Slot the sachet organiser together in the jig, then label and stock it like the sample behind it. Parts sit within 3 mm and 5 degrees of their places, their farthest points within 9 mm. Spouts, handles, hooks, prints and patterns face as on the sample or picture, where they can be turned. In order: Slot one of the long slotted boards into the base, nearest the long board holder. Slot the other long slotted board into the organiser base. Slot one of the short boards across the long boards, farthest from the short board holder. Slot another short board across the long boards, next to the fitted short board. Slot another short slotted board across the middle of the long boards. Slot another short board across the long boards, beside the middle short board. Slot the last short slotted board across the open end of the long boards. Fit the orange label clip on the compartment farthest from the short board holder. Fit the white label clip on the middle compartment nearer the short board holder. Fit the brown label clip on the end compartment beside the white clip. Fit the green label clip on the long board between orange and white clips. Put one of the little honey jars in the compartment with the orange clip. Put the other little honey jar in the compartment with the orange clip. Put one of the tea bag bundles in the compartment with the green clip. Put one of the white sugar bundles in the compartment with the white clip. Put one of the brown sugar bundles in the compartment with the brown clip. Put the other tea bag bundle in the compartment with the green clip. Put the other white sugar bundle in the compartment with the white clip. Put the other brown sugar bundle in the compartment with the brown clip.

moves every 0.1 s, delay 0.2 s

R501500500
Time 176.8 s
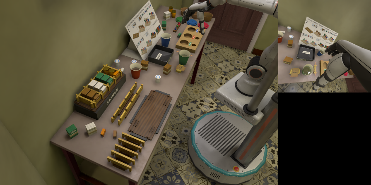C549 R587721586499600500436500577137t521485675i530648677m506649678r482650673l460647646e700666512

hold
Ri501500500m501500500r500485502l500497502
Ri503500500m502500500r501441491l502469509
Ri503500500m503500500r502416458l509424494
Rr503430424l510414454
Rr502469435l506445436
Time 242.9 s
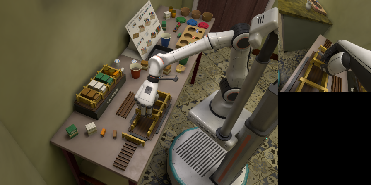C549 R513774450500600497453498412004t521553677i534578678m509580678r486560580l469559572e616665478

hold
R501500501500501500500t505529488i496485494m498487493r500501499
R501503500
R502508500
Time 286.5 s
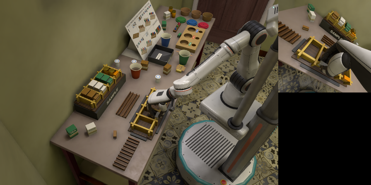C549 R525784454508600495411509544012t521548676i534581678m509582677r485561580l469559572e633666486

R501504501
R500501501t502516495i498492497m499494497
R500500501t500505499i499497499m500498499
Rt500499500i500501500m500501500
Rt500499500
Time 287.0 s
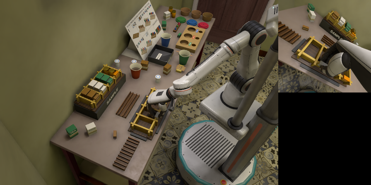C549 R525784455508600496411509544012t521548676i534581678m509582677r485561580l469559572e633666486

Rt500499500i500502500m500502500
Rt500498500i500503500m500502500
Rt500496500i500507500m500505500r500499502l500499502
Rt500496500m500505500r500498506l501497504
Rr500498505l501497507
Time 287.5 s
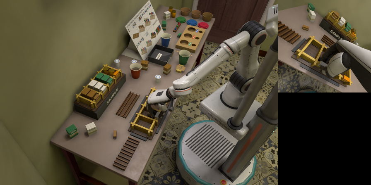C549 R525784455508600496411509544019t521545677i534584678m509585677r485561580l469559572e633666486

Rt501501500m500502501r500498509l501499505
Rl501500503
Rr500499507l501500502
R501498501r500500503l501500502
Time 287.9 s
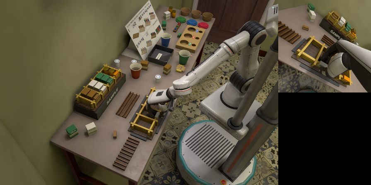C549 R525785455508600496411509544026t521542677i534589678m509589678r486558588l469556579e633666486

R500490500r500500503l500500502
R497482498500499500500l500500502
R486480490500495501500r500500501l500500503
R473484481500492502500t500499500i500501500m500501500l501500502
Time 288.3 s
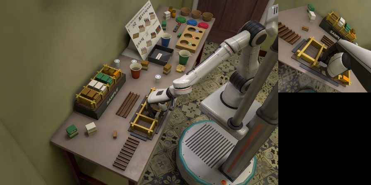C549 R524781454508600496410509543025t522543677i534589678m509590678r486557594l469556582e634666487

R463491475501489502500
R460497472501488503500
R458500471500488504500
R457501472500488504500
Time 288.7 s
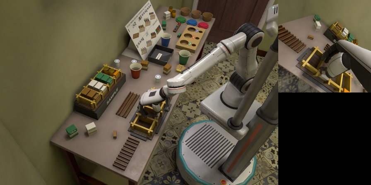C549 R512776446507600498405507532027t521543677i534590678m509590678r486557594l470556584e628668484

R455503475500488503500
R453506478499489504500
R452509484499490504500
R452512488499491503500
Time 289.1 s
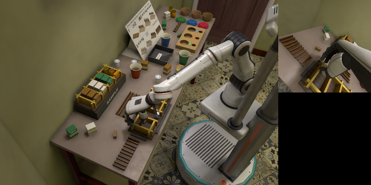C549 R492778434504600501401504514027t521542677i534590678m509591678r486557594l470556584e613675477

R455514493499493503500
R460515497499495503500
R470512500499497502500
R480508502499498502500
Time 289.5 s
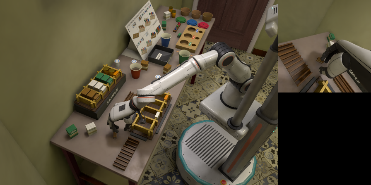C549 R472783429501600501400501501027t521542677i534590678m509591678r486557594l470556584e597687472

R490504502
hold
hold
hold
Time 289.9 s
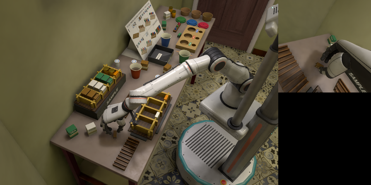C549 R465787429500600500400500499027t521542677i534590678m509591678r486557594l470556584e590694471

hold
hold
R502498500
hold
hold
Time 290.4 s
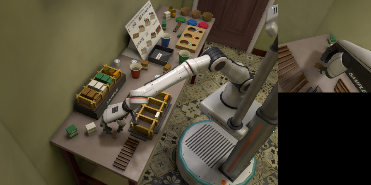C549 R465786429500600500400500499027t521542677i534590678m509591678r486557594l470556584e591693471

hold
R501505500500499500500
R501511500500498500500
R501515500
R501514500
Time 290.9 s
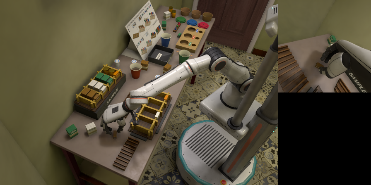C549 R465788428500600500400500498027t521542677i534590678m509591678r486557594l470556584e590694471

R501511500
R501507501
hold
hold
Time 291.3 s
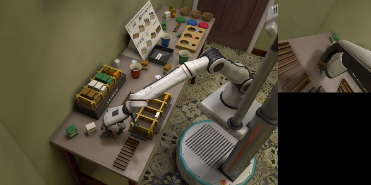C549 R465793428500600500400500497027t521542677i534590678m509591678r486557594l470556584e589695471

R501499500
Rt500505500i500494500m500494500
hold
Rt500505500i500494500m500494500
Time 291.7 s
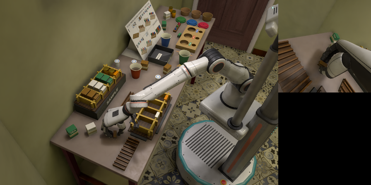C549 R465794428500600500400500497025t521543677i534589678m509589678r486557594l470556584e589696471

Rt500505500i499494500m500494500
Rt500505500
Rt500503499i499498499m500499499r500500499
Rt501508497i499497498m500498498r500500496l500500498
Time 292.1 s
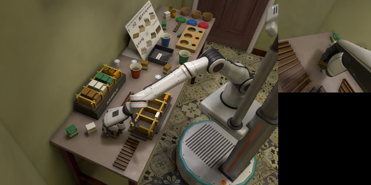C549 R465794428500600500400500497015t521547677i534583679m509583679r486557594l470556584e589696471

Rt501512496i499496498m499496497l501500496
R501494500i499495498m499495497r500500496l501501496
R501485500i499494498r500500496l501501496
R501472500t501512497i499493498m500494498r500500496l501501497
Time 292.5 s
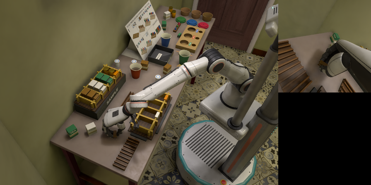C549 R465794428500600500400500497013t522549676i533583678m509583678r486557590l470556581e589696471

R501461501r500501496l500501497
R509458502500502500500r500501496l500501497
R523463504500505499500
R536474506500509500500r500501496l500501497
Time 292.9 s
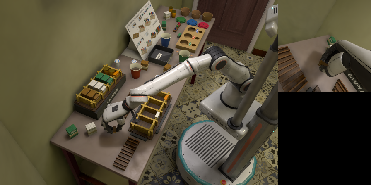C549 R465782428499600500400499497013t521549677i533583678m509583678r486558586l470558577e591692472

R546490508500511500500
R551502509500512499500
R552506509501513499500r499502498l500501498
R552506509501513499500
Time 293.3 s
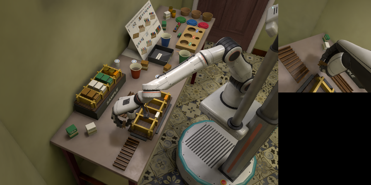C549 R481773431499600499401499511013t521549677i534583678m509583678r486558581l469559574e604681474

R552506508501513498500
R550506509501512498500
R545506508501511498500
R537505507501510498500
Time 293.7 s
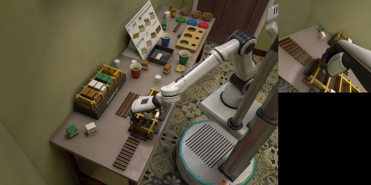C549 R506776435498600499405499532013t521549677i534583678m509583678r486560580l469560572e622671478

R527504505501507498500
R517503504501504499500
R507501502
hold
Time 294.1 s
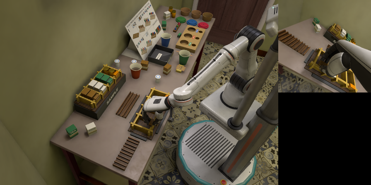C549 R518778437499600499409499542013t521549677i533583678m509583678r486560580l469560572e628669480

hold
R501500501500500499500
hold
hold
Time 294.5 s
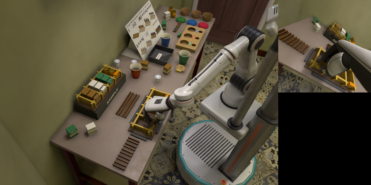C549 R518778437499600500410499543013t521549677i534583678m509583678r486560580l469560572e628669480

R500502501500500501500
R500505501
R501506500500500501500
R501506500
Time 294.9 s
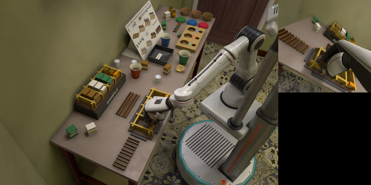C549 R518779437499600500410499543013t521549677i534583678m509583678r486560580l469560572e628669480

R501506501
R501506501
hold
hold
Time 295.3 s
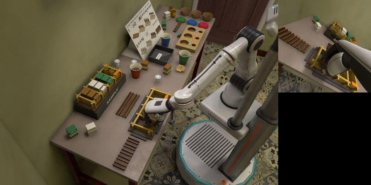C549 R518782437498600500410499543013t521549677i533583678m509583678r486560580l469560572e627669479

hold
R501503502499500500500t501517494i499492497m499492496r500501499
R501506502498500500500t501518494i499491497
R502508502498500500500t501519494i499490497m499491496
R502507502498499500500t501520493i498490497m500490496
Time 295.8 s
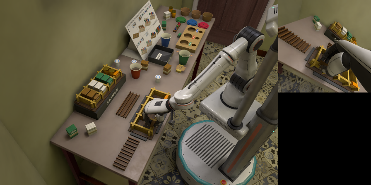C549 R518782437498600499410499543012t521549676i534583678m509583678r486560580l469560572e627669479

R502507503497499500500t501521493i498489497
R502508503497500500500
R502508502
hold
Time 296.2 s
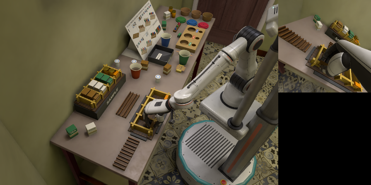C549 R518785438498600495409500542011t521550676i534582678m509582677r486561579l469560572e627669480

Rt501520494i498490497m499491497
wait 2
R501504501t501519494i498491497m499492497
R501501500t501514496i498493498m500494498
R501500500t500505499i500498499m500498499
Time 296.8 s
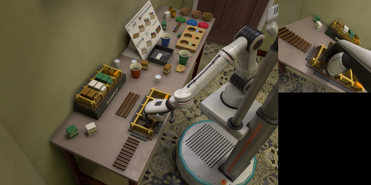C549 R518785438498600495409500542012t521549676i534582678m509582677r486561579l469560572e627669480

Rt500499500i500501500m500501500
Rt500499500
Rt500498500i500502500m500502500
Rt500498500i500502500m500502500
Rt500495500i500507500m500505500r500499502l500499502
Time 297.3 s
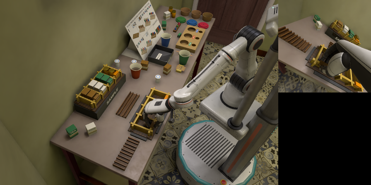C549 R518785438498600495409501542015t521547677i534583679m509584678r486561579l469560572e627669480

Rt500496500m500505500l501496504
Rt500498500i500504500r500497509l500498506
Rr500498506l501498508
Rl501499506
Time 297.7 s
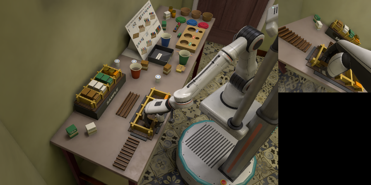C549 R518785438498600495409501542026t521543677i534590679m509589678r486560582l469557575e627669480

Rr500500503l501499505
R500498501l501499503
R500489501r500500503l501500502
R501479503500499500500r500500503l501500502
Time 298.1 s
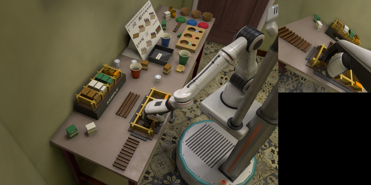C549 R518785438498600495409501542026t521543677i534590679m509590678r486558589l469556582e627669480

R504470512500496500500r500500503
R507468523500493500500t500498500i500502499m500502500r500500503
R510477538500490500500t500492500i500508499m500508500
R512490548501487499500t501489500i500511500m500512500
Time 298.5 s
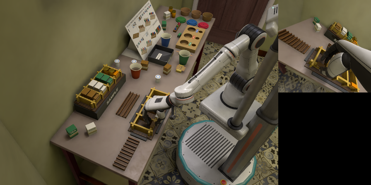C549 R518777439498600495408501540026t521543677i534590679m509590678r486558592l470555585e631667483

R514498553501485499500m500509500
R514499552500485500500
R512499545500487500500t500498500
R510499539501489500500
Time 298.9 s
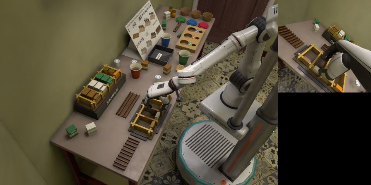C549 R523771458500600495402501522046t521533677i534600678m509601678r486558594l470556585e645664493

R510500535501490500500
R510500534501491500500
R509499534501491500500
R509499534501491500500
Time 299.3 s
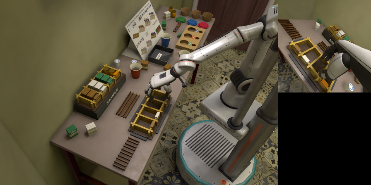C549 R528771478500600496400500502049t521531677i534601678m509601678r486558594l470556585e655664496

R510500534501490499500
R511500535501490499500
R510500536500490500500
R511500539500489500500
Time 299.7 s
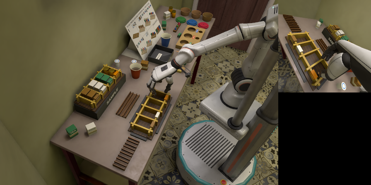C549 R532771491501600496401501490049t521531677i534601678m509601678r486558594l470556585e657664495

R511500543501487500500
R512499547501486500500
R513500550501485500500
R515500553501485499500
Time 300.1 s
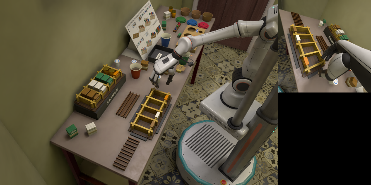C549 R536771510501600497404500470049t521531677i534601678m509601678r486558594l470556585e653664495

R515501554501485499500
R515501553501484499500
R515501553501484499500
R514501553501485499500
